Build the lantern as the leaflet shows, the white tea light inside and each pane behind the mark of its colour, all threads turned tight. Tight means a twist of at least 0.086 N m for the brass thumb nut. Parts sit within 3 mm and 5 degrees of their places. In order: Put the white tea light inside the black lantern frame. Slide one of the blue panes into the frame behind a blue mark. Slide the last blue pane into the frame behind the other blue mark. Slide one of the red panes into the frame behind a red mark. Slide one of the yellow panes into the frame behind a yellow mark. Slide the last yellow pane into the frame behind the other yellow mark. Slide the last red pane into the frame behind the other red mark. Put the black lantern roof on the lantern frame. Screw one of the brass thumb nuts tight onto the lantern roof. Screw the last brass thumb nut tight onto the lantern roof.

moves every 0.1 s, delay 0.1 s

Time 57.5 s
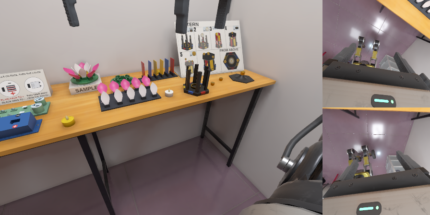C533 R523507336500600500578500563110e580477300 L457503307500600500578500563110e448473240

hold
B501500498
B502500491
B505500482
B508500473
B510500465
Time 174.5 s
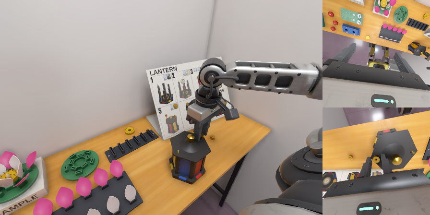C533 R532591340500600500437500422028e598532311 L415506276500600500578500562110e414474208

R500499500500448500500
R500500500500448500500
R500500500500448500500
R500500500500448500500
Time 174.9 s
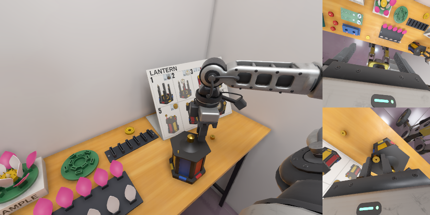C533 R532590340500600500510500401028e598532311 L415506276500600500578500562110e414474208

R500500500500448500500
R500500500500448500500
R500500500500447500500
R500500500500447500500
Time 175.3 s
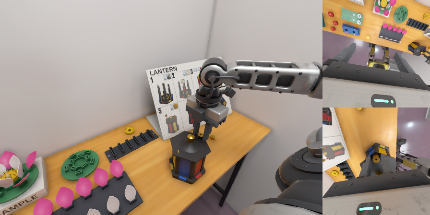C533 R532590340500600500578500437028e598532311 L415506276500600500578500562110e414474208

R500500500500448500500
R500500500500448500500
R500500500500448500500
R500500500500448500500
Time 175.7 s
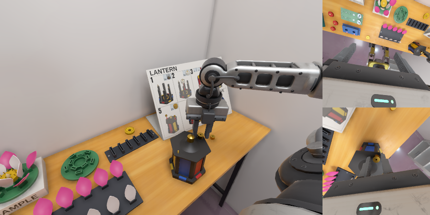C533 R532590340500600500599500511028e598532311 L415506276500600500578500562110e414474208

R500500500500451500500
R500500500500469500500
hold
hold
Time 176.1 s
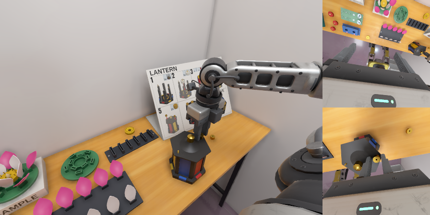C533 R532590340500600500578500562028e598532311 L415506276500600500578500562110e414474208

R500500500500500500472
hold
hold
hold
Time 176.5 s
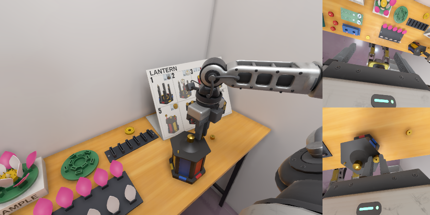C533 R532590340500600500578500562018e598532311 L415506276500600500578500562110e414474208

R500500500
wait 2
R500500500500522500500
R500500500500543500500
R500500500500551500500e500503501
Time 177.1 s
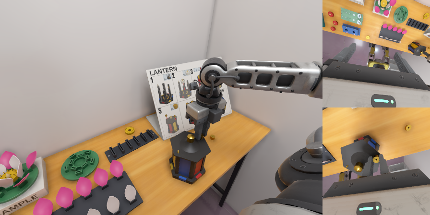C533 R532590340500600500594500535018e598532311 L415506276500600500578500562110e414474208

R500500500500551500500
R500501500500551500500
R500501500500552500500
R500501500500552500500
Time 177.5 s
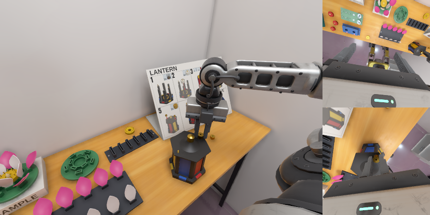C533 R532590340500600500595500469018e598532311 L415506276500600500578500562110e414474208

R500501500500552500500
R500501500500551500500
R500501500500551500500
R500501500500552500500
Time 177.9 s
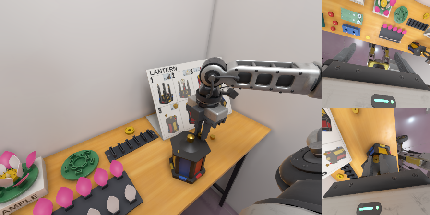C533 R532590340500600500538500407018e598532311 L415506276500600500578500562110e414474208

R500501500500552500500
R500502500500551500500
R500502500500551500500
R500502500500552500500
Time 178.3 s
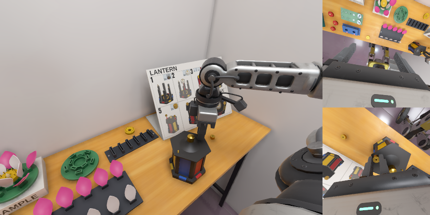C533 R532590340500600500471500404018e598532311 L415506276500600500578500562110e414474208

R500502500500552500500
R500502500500552500500
R500502500500551500500
R500502500500551500500
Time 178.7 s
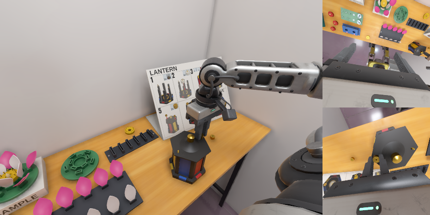C533 R532590340500600500412500452018e598532311 L415506276500600500578500562110e414474208

R500502500500552500500
R500503500500552500500
R500503500500550500500
R500503500500545500500
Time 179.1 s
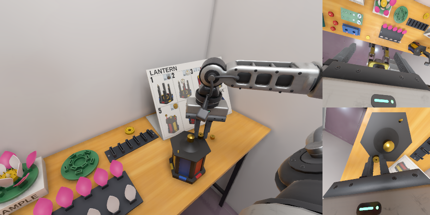C533 R532590340500600500406500535018e598532311 L415506276500600500578500562110e414474208

R500503500500539500500
R500503500500536500500
R500503500500533500500
R500503500500521500500
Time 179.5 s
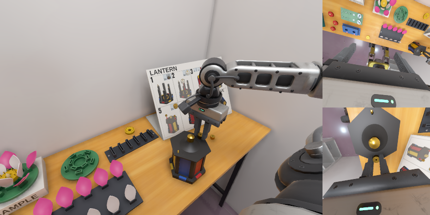C533 R532590340500600500437500578018e598532311 L415506276500600500578500562110e414474208

hold
hold
hold
R500502500499501500500
hold
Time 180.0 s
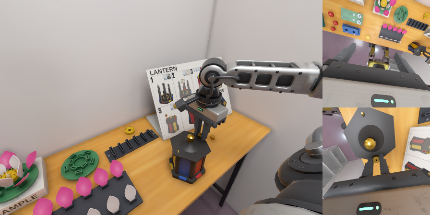C533 R532590340500600500443500582018e598532311 L415506276500600500578500562110e414474208

hold
R500502500500507500500
R500502500500514500500
R500502500500517500500
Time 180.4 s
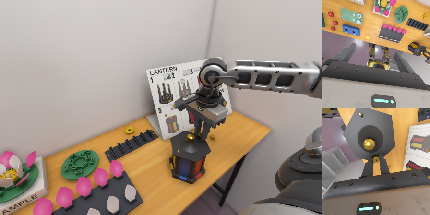C533 R532590340500600500448500585019e598532311 L415506276500600500578500562110e414474208

R500502500500516500500
R500502500500510500500
R501502500499504500500
hold
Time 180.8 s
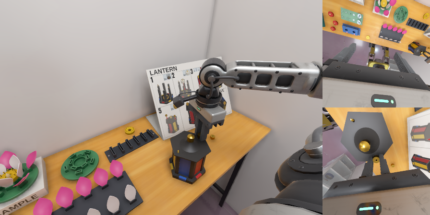C533 R532591340500600500464500593019e598532311 L415506276500600500578500562110e414474208

hold
hold
R500502500500500500510
hold
hold
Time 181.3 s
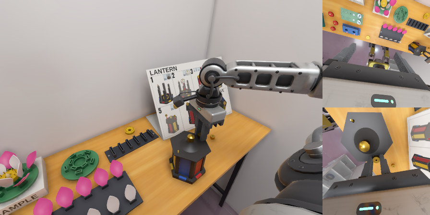C533 R532591340500600500465500594029e598532311 L415506276500600500578500562110e414474208

hold
hold
hold
R501491500
R501482501
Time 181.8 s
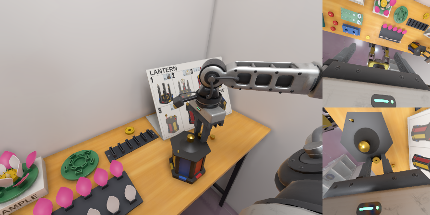C533 R532590340500600500465500594029e598531311 L415506276500600500578500562110e414474208

R504473505500496500500
R508470510500490500503
R517479519500480500500
R524492527500471500500
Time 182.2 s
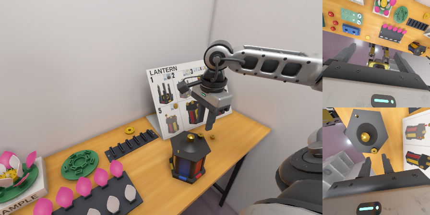C533 R535579343500600500455500589032e599530310 L415506276500600500578500562110e414474208

R528500532500467500500
R529501533500466500500
R528502531501466500500
R526505529501467499500
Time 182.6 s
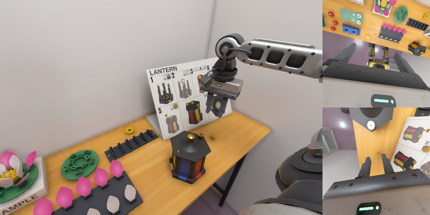C533 R549579358499600499415500552032e600527308 L415506276500600500578500562110e414474208

R521512524501473499500
R515521517500481500500
R509531510500490500500
R504537504
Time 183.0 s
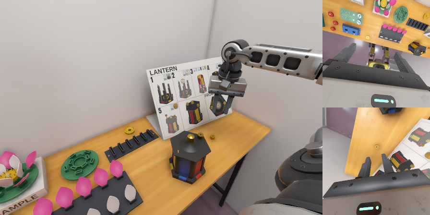C533 R556588366500600499403500525032e600529309 L415506276500600500578500562110e414474208

R501540501
R499540500501500500500
R499537500
R500532500
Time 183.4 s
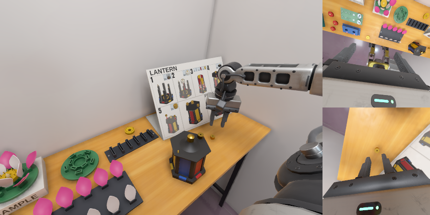C533 R556605366500600500403500525032e598532311 L415506276500600500578500562110e414474208

R500524500
R500515500
R500507500
hold
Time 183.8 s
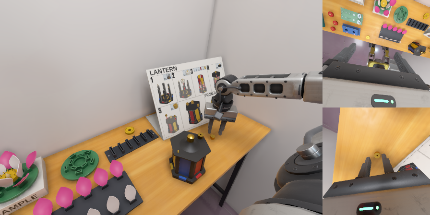C533 R556612366500600500403500525032e598534312 L415506276500600500578500562110e414474208

hold
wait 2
R499506501e498500503 Le498494498
R498513502
R498515502
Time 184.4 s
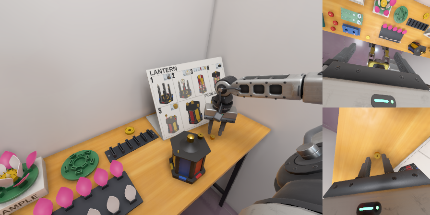C533 R556614366500600500403500525032e597535313 L415506276500600500578500562110e414473207

R499513500
R500506500
hold
hold
